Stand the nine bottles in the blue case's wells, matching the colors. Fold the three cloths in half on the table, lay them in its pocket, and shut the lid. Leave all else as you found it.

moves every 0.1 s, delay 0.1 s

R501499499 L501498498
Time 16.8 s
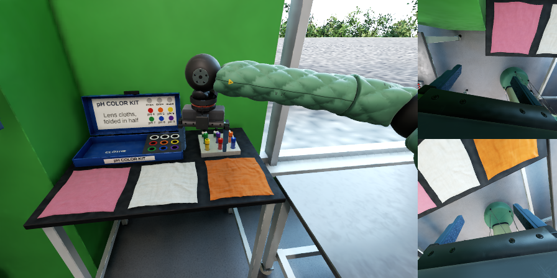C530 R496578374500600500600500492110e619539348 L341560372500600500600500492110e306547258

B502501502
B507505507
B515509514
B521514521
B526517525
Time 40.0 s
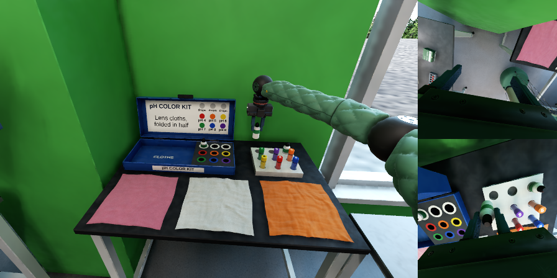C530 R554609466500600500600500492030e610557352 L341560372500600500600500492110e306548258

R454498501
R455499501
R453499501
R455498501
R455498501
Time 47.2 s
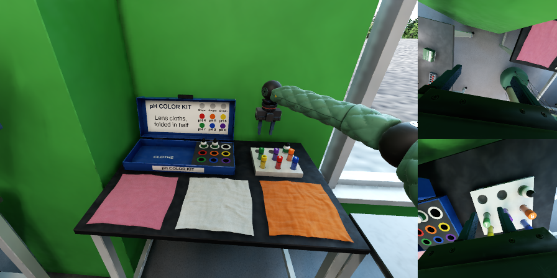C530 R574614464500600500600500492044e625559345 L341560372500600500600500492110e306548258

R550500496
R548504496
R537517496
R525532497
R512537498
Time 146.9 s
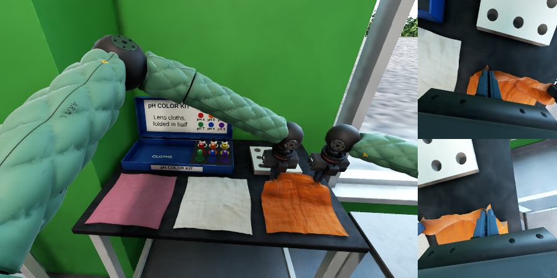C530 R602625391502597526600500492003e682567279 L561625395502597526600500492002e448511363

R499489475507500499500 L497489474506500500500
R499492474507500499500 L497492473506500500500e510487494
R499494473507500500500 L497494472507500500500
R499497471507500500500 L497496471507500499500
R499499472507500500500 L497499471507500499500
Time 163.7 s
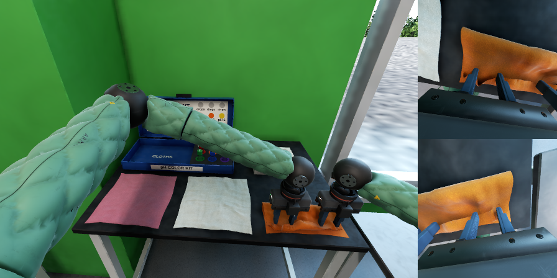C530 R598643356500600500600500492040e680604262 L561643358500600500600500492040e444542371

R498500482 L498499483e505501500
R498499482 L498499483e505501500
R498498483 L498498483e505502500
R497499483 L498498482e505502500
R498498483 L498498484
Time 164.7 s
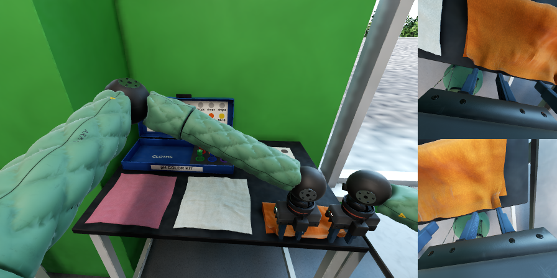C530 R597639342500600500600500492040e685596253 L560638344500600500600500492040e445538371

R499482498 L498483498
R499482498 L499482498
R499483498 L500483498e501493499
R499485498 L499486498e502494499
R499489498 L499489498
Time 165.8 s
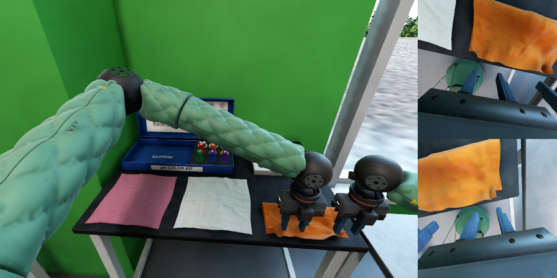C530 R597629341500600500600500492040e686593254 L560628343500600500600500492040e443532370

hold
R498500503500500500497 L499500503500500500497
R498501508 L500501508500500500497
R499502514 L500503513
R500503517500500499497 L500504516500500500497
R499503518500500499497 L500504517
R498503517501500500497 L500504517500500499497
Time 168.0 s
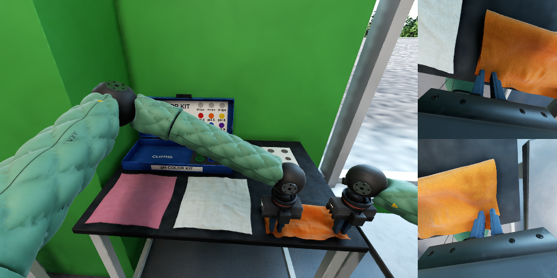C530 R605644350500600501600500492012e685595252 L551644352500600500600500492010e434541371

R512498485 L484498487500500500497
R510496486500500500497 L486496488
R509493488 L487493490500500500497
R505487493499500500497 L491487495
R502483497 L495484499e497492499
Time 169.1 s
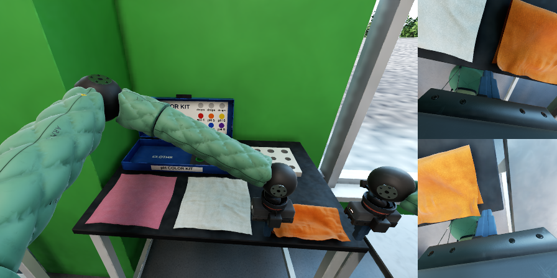C530 R611639343500600500600500492000e689586244 L543639346500600500600500492000e428537370

R494488501500502500540 L494488502500502500540
R488478504500504500540 L488479504501504500540
R477471510500505500529 L479472510501505500521
R470470513500507500500 L473471514500506500500
R475481511500511499500 L477480513499510500500e475493495
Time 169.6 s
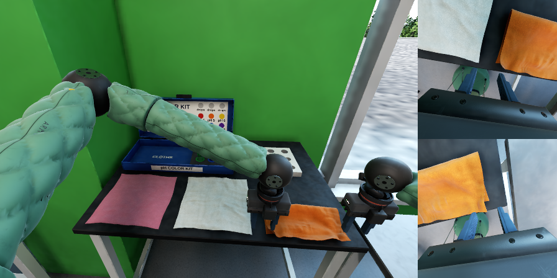C530 R604630347500600500599500486046e686592255 L536629350500600501599500486046e417531368

R483492508500515500500 L484491509500515500500e486498497
R483498508500517500500 L487498508500517500500e489503498
R477498511500518500500e487512531 L484498510500518500500
R472499514500518500500e487506534 L479499513500517500500
R470498515500518500500e487502534 L477499514500517500500
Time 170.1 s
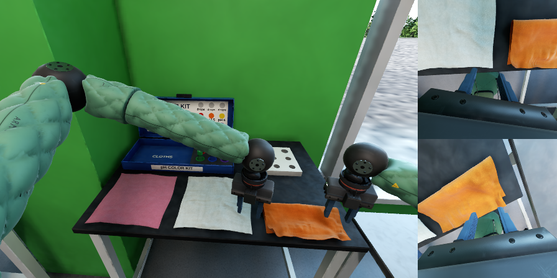C530 R593626353500600500591500458046e680598269 L527626356500600500591500458046e406530366

R470498514500517500500e486503534 L476499514500517500500
R471498514501517500500e486499533 L477498514501517500500
R471499514501517500500e485499533 L478499514501517501500
R471498514500518500500e485495534 L478498514500517501500
R471498514500518500500e482501533 L477499514500517500500
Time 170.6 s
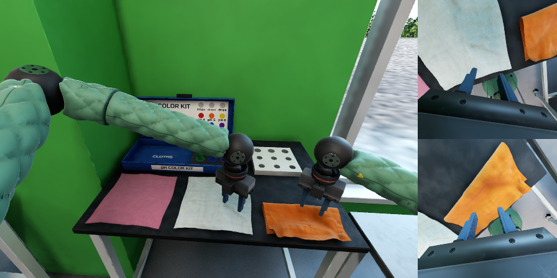C530 R578626361500600500572500430046e673597287 L516626365500600500573500431046e395531362

R471498514501517500500e482501531 L477499514500517500500
R470499514500517501500e482498531 L477498514500517500500
R471498515500518501500e481499530 L477498515500517500500
R471497514501518500500e481495530 L478498514500517500500
R470498514501518500500e480494530 L477499514500517500500
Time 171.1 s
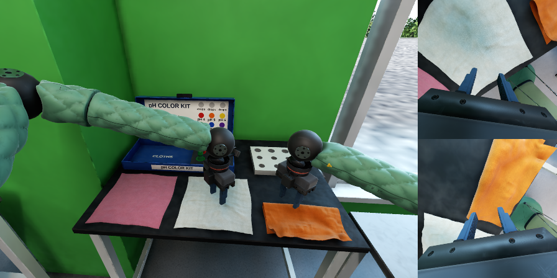C530 R563626369500600500544500410046e664595302 L504626373500600500547500412046e384532358

R471498514500517500500e477501529 L477499514501517500500
R471499514500517500500e477499528 L477499514501517500500
R471499515500518500500e479492528 L477498515500517500500
R472498514501518500500e478495526 L478498514500517500500
R478498510501518500500 L482499511500517500500
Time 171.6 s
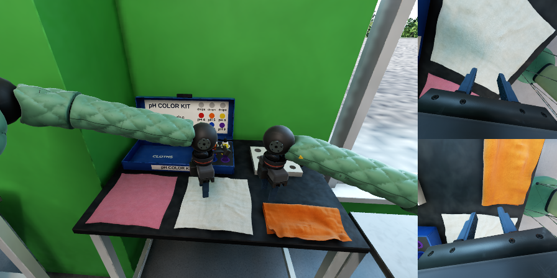C530 R548626377501600500512500401046e654592317 L492626381500600500516500401046e374534353

R482501507500517501500 L486501508500516500500
R477511508500511501500 L486508508500513500500
R471521509 L484517510500508500500
R471527506 L488526507501504500500
R477528503 L494530503e504517505
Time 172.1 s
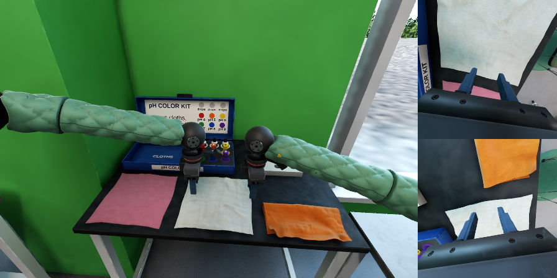C530 R534633383500600500492500400046e643598325 L484631387500600500493500400046e369539351

R486522500 L499525500
R491516499 L501517499
R496507499 L501509498
R498501499 L500502498500500500500
hold
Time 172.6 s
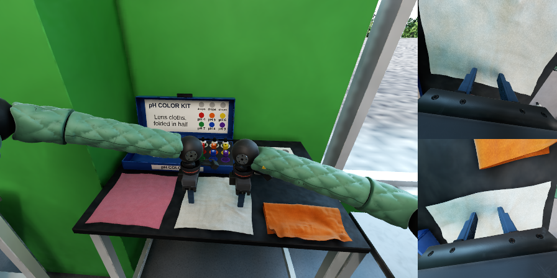C530 R528642383500600500492500400046e639602326 L483642387500600500492500400046e370543352

hold
hold
hold
R502498499 L502499499
hold
hold
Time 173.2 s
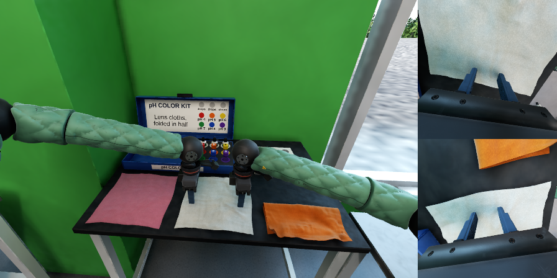C530 R529642383500600500493500400046e640602325 L484642387500600500492500400046e370543352

hold
R500501499 L500500499
R501505499 L500504499
R501507499 L500507499
R500508499 L501508499
R500507499 L501506500
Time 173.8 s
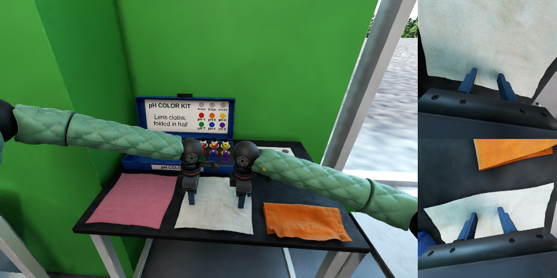C530 R529645383500600500493500400046e640603325 L484645387500600500492500400046e371545352

R500504499 L500503500
R500504499 L500503499
hold
R500503499 L500502500
hold
hold
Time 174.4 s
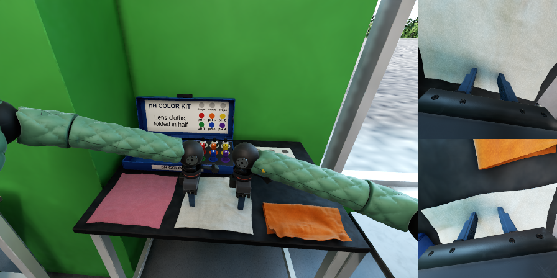C530 R529645384500600500493500400046e640604325 L484646388500600500492500400046e371546353

R500502499
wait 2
R500502499500500500497 L500502500500500500497
hold
R500502499501500500497 L500501499500500500497
R500502498501500500497 L500501499500500500497
R500502498500500500497
R500502499500500500497 L500502499500500500497
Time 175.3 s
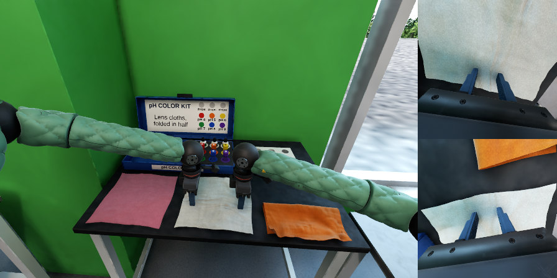C530 R529645383500600500493500400040e640604325 L484646388500600500492500400042e371546353

hold
R500502499500500500497 L499501498500500500497
hold
R500502499501500500497 L500502499500500500497
hold
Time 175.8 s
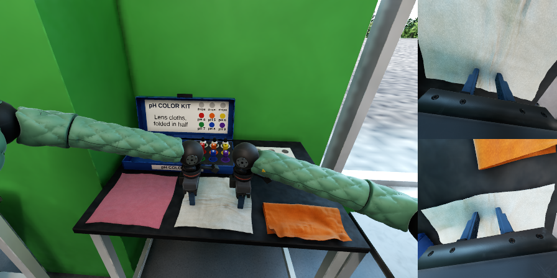C530 R529645383500600500493500400035e640604325 L484646387500600500492500400036e371546353

R500502499500500500497 L500502499500500500497
hold
R500502500500500500497 L499501499500500500497
L499502499
R500502499501500500497 L500502499500500501497
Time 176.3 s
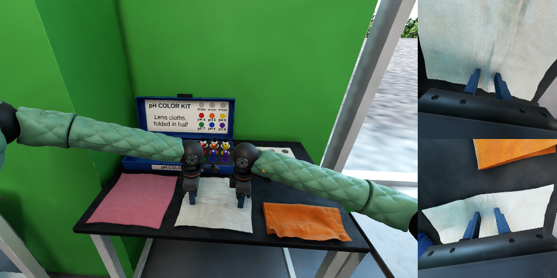C530 R529645384500600500493500400031e640604325 L484646387500600500492500400032e371546353

hold
R500502499500500500497 L500502499500500500497
hold
R500502499500500500497 L499501499500500500497
R500502499
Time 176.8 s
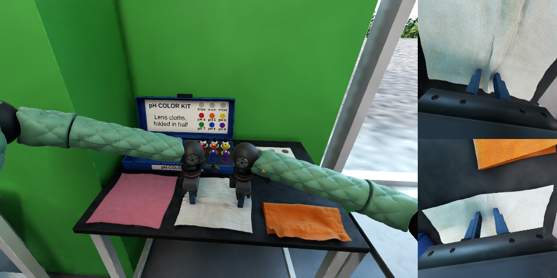C530 R529645384500600500493500400025e640604325 L484646388500600500492500400026e371546353

R500502499500500500497 L500502499500500500497
hold
R500502499501500500497 L500502499500500500497
hold
R500502499500500500497 L500502499500500500497
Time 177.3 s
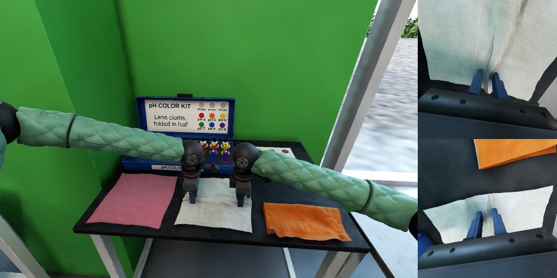C530 R529645383500600501493501400021e640604325 L484646388500600500492500400022e371546353

hold
R500502499500501500497 L500502499500500500497
hold
R500502499500500500497 L499502499500500500497
hold
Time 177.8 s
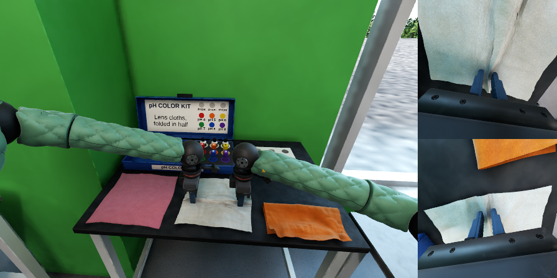C530 R529645383500600500492500400015e640604325 L484646388500600500492500400016e371546353

R500502499500500500497 L500502499500500500497
hold
R500502499500500500497 L500502499500500501497
hold
R500502499500500500497 L499502499500500500497
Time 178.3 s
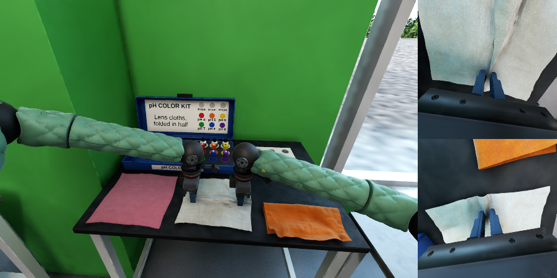C530 R529645384500600500492500400011e640604325 L484646388500600500492500400013e371546353

hold
R500502498500500500497 L499502499500500500497
hold
R500503498500500500497 L500502500500500500497
hold
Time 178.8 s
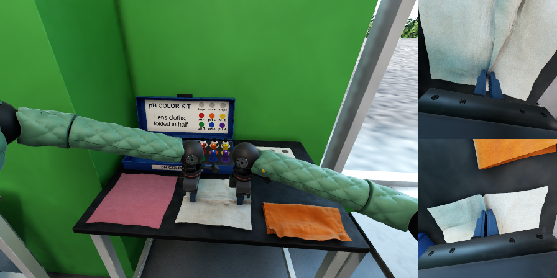C530 R529645384500600500492500400002e640604325 L484646387500600500492500400003e371546353

R500502499
R500502499500500500506
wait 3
R500503498
L499501500
hold
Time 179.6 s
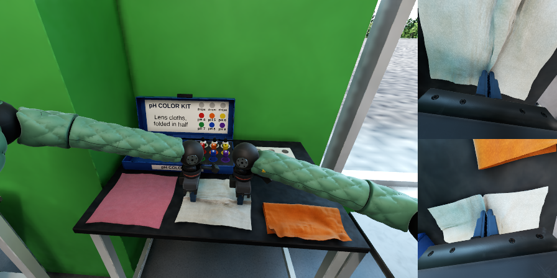C530 R529645384500600500492500400002e640604325 L484646387500600499492499400002e371546353

hold
R500498499 L500497500
R500492499 L500491501
R500485500 L500485500
R500479500 L500480500
R500477501 L501478501
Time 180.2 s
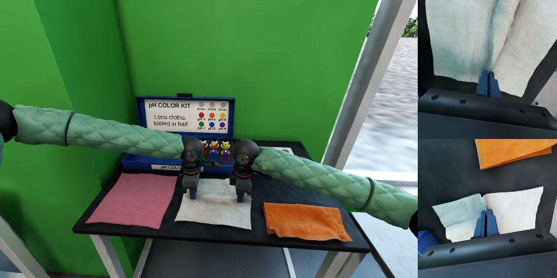C530 R529640383500600500492500400002e640601326 L484640387500600500492500400002e370544352

R501479502 L501478502e503493501
R501480504 L501479503e503492501
R500480505 L500480504e503494501
R500479505 L500480505e503494501
R500480505e498483508 L500480504e504494501
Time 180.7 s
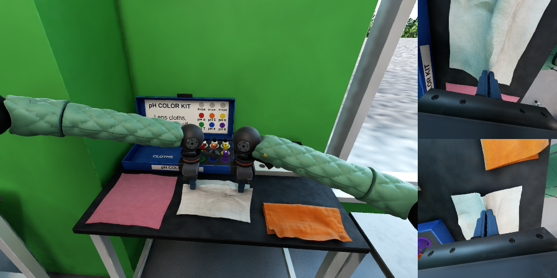C530 R529630386500600500492500400002e639596329 L484630390500600500492500400002e369538351

R501480504e500474509 L501480504
R501478505e499477508 L501479505
R501479505 L501479504
R500480505 L501480504
R500482504e496489506 L500482504
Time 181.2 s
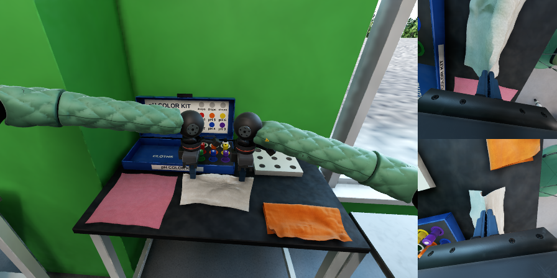C530 R529619389500600500492500400002e639586332 L485619393500600500492500400002e369533350

R500485503e498485505 L500485503
R501488502e499485504 L500488502
R501491501e498487504 L501491501
hold
hold
